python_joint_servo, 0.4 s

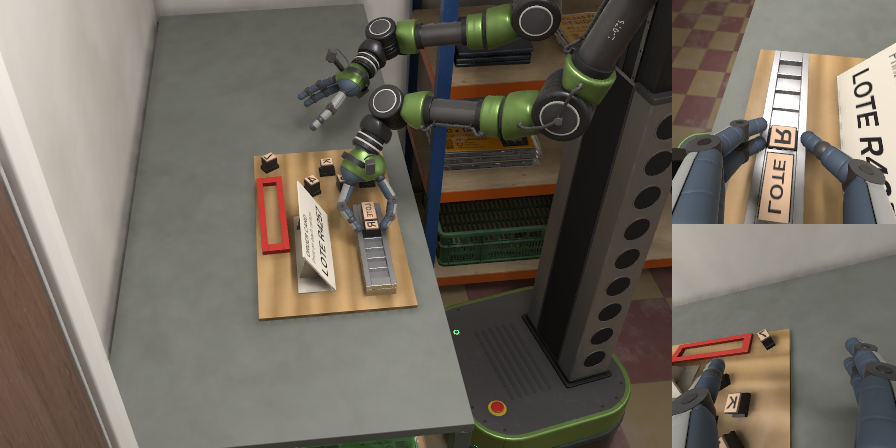R joints 30 -15 94 75 -69 25, 509 -288 113, 84 -1 -55, -12 -98 -17, 126, tips 0 -75 146, 12 74 147, -12 74 147. L joints -42 9 71 128 69 33, 483 58 60, 6 62 -78, 99 -16 -5, 36, tips 0 27 145, 12 -26 147, -12 -27 147. Torso joints 837. Base. Camera 864 1147 1116, -20 -71 -68, -96 29 -2
right.servo_j([0.523, -0.260, 1.638, 1.301, -1.200, 0.441])
right.gripper.move(0.126)
right.move_thumb(0.000, -0.075, 0.146)
right.move_index(0.012, 0.074, 0.147)
right.move_middle(-0.012, 0.074, 0.147)
left.servo_j([-0.737, 0.165, 1.233, 2.239, 1.201, 0.569])
left.gripper.move(0.036)
left.move_thumb(0.000, 0.027, 0.145)
left.move_index(0.012, -0.026, 0.147)
left.move_middle(-0.012, -0.027, 0.147)
torso.move(0.837)
base.move(0.000, 0.000, 0.000)

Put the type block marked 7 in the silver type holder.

right.servo_j([0.439, -0.089, 1.509, 1.169, -1.314, 0.500])
right.gripper.move(0.103)
right.move_thumb(0.000, -0.060, 0.145)
right.move_index(0.012, 0.058, 0.147)
right.move_middle(-0.012, 0.058, 0.147)
left.servo_j([-0.719, 0.112, 1.426, 2.273, 1.309, 0.472])
left.gripper.move(0.050)
left.move_thumb(0.000, 0.034, 0.146)
left.move_index(0.012, -0.033, 0.147)
left.move_middle(-0.012, -0.033, 0.147)
